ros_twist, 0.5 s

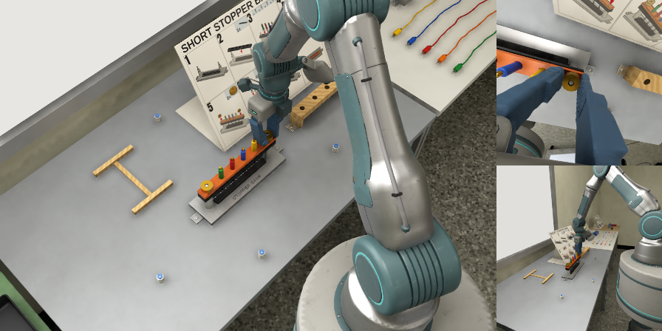R 516 -166 99, 0 0 -100, 9 -100 0, 25. Camera -98 416 1187, 43 -36 -82, -64 -77 0

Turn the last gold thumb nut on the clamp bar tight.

twist: {linear: {x: 0.008, y: -0.001, z: 0.003}, angular: {x: 0.00, y: 0.00, z: 0.55}}
gripper: {position: 0.040}
